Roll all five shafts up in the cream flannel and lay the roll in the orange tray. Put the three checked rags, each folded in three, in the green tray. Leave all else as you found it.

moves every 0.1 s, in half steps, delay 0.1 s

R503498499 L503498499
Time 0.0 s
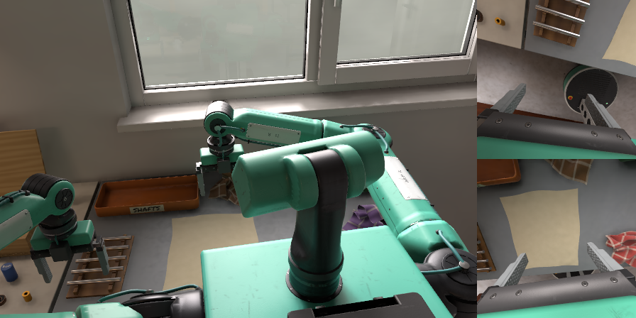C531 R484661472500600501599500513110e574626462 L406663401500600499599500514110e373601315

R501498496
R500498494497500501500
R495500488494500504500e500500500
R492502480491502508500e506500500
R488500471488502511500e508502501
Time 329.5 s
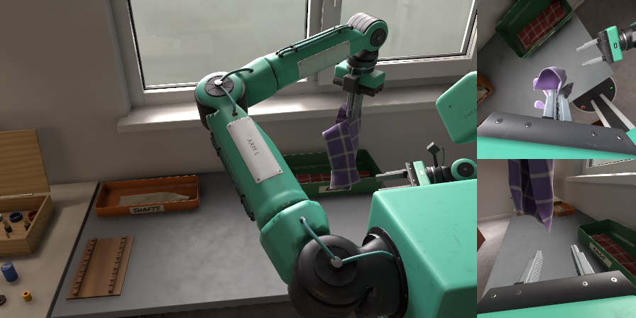C531 R592669482405524520518490598053e726647429 L568614482499600509572507431002e488581437

R462490486505508529500 L499486496500486500500
R464492487505508529500 L499484496500486500500
R464492487505508529500 L499484497501484498500
R467492485506508527497 L497486497501484498500
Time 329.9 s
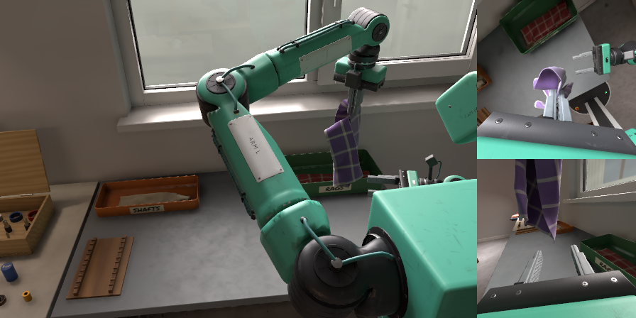C531 R584668480403502526526491596053e720666424 L568611482498600509580507440002e489579436

R473492487505506523500 L497490497501488498500
R482494492503504518500 L499492497501492498500
R490496497
R495498496
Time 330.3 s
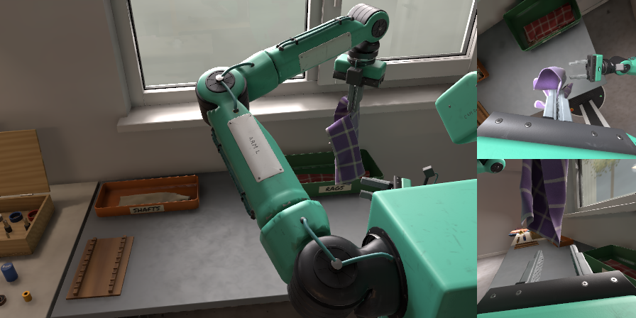C531 R579667478405487529530492595050e709686414 L568610482499600509584506447002e489578436

R499496497502500501500
hold
R499498497
hold
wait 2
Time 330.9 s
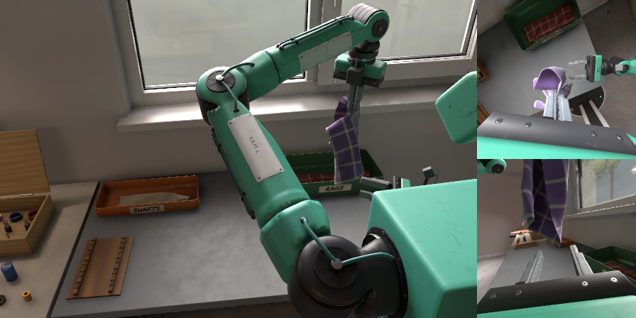C531 R579667478405486529530492595050e708688413 L568610482499600509584506446002e489578436

R499498497500500500494
R491498501
R480496504500500500488
R472494508
R467492511500500500494
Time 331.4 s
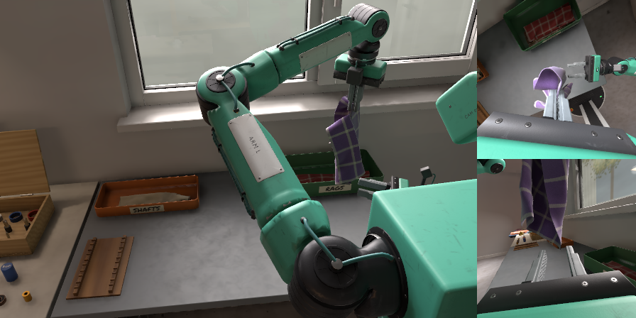C531 R577667479405486529530492595036e707688414 L568610482499600509584506446002e489578436

R465492510
R468494509500500500494e482488536
R475496507e486488529
R482496503e488494519
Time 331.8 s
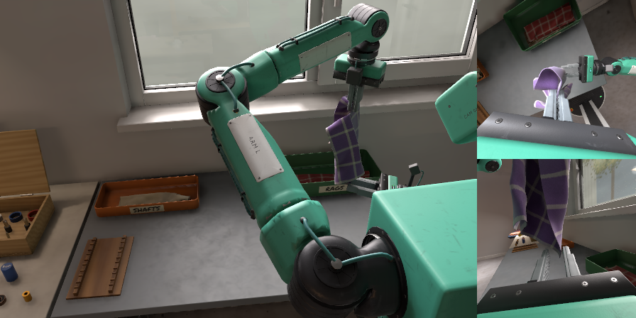C531 R570666481405486529530492595024e702686422 L568610482499600509584506446002e489578436

R492496499e493498508
Re497500503
hold
R499498497501500498488
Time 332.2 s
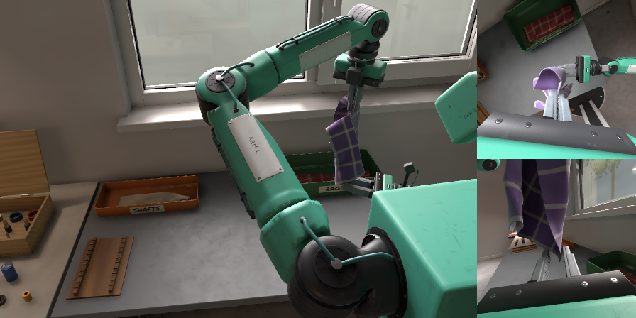C531 R567665482405486529531492595024e701685424 L568610482499600509584506446002e489578436

hold
R498498499500500500500
hold
R499498497
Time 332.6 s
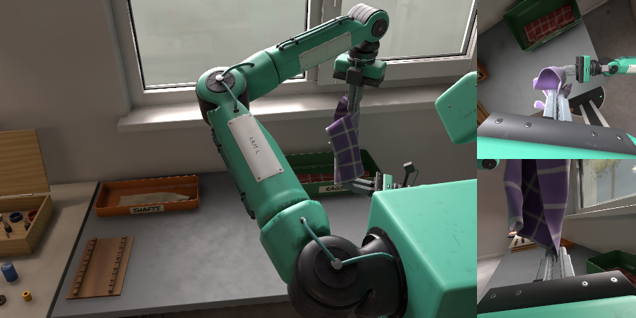C531 R567665482405486529531492595012e701684425 L568610482499600509584506446002e489578436

hold
R499498497500500500488
hold
hold
hold
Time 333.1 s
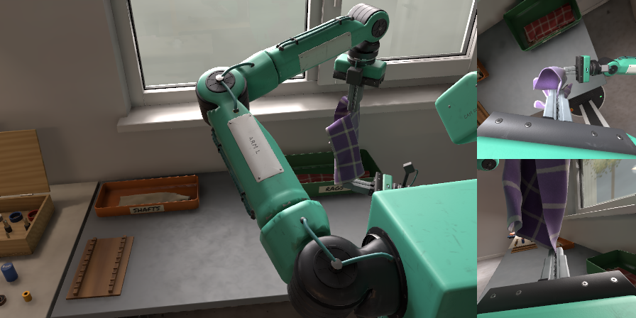C531 R567665482405486529531492595002e701685425 L568610482499600509584506446002e489578436

hold
hold
hold
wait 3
R507494498500500494500 L492500498501502498500
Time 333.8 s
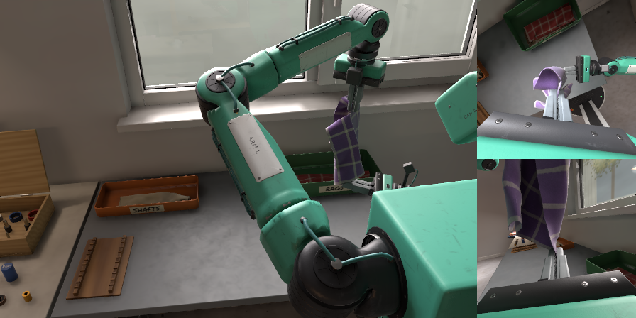C531 R567665482405486529531492595002e701685425 L568610482499600509584506446002e489578436

R517490499500500485500 L485502495501506496500
R525488500498498480500 L479504493500510494500
R529486501497498478500 L475506494500510494500
R531484501497498476500 L475506494501510492500
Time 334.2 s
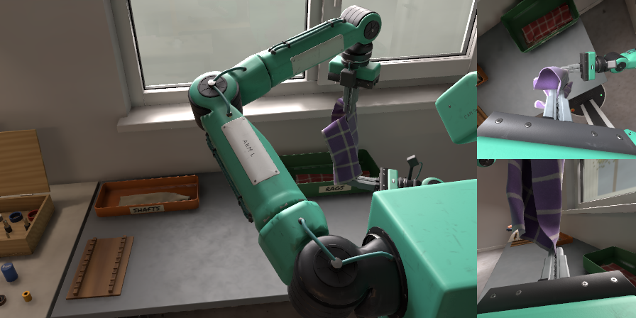C531 R571663482404497529529490595002e709670432 L565611481503600509581503442002e485580435

R534484505498500474500 L475506494502512492500
R532484504498500474500 L477508495502512492500
R530482503496498473500 L477510495502512492500
R530480503496498473500 L477510495503512490500
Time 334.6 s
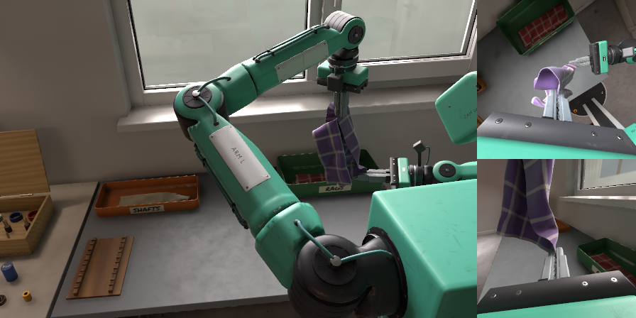C531 R579660484405514529527487595002e718637442 L560613481509599510576499435002e478584433

R529478501498498474500 L479510493501514490500e469518486
R529478501498498472500 L481512494501514490500e469520486
R529476503497498470500 L483512495504514489500
R525472502497498470500 L482514496504514487500
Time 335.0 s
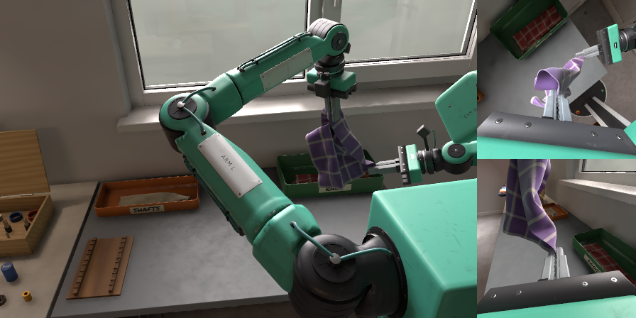C531 R586656484410533527524485596002e718607443 L556615480518598510569495428002e471588430

R521470500496496467500 L484516497504514487500
R516470501496496467500 L490516497504514487500
R513468500498496468500e448388479 L495518496505514485500
R509466499498496468500e448406479 L501520498507514485500
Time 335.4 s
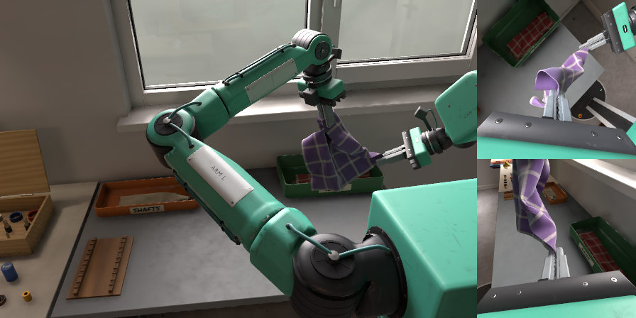C531 R590650485419554524518484597002e711578440 L553619480529595511560491420002e464595427

R505466497498496468500e450420480 L503518499507514485500
R503464497495496469500e454434481 L505518497507514485500
R503462497495496469500e459450485 L503522499507514483500
R503462499497496470500e468464490 L503522499507512483500
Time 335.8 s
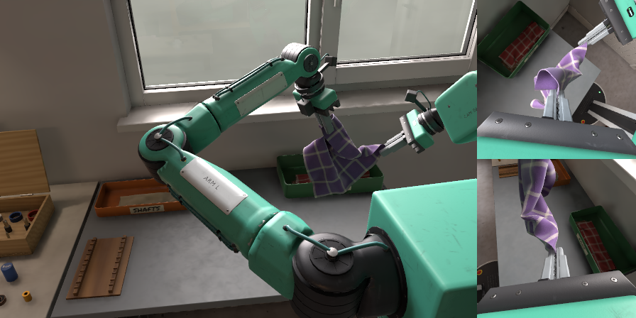C531 R592642485433572520511483598002e701559434 L554624480540591512550489414002e459602424

R504460499497496470500e470474495 L505524497505512483500
R507458498495496469500e473480500 L505526497506514481500
R505454497495494469500e472486504 L504528499508514482500
R503454499495494469500e470490507 L504528499508512482500
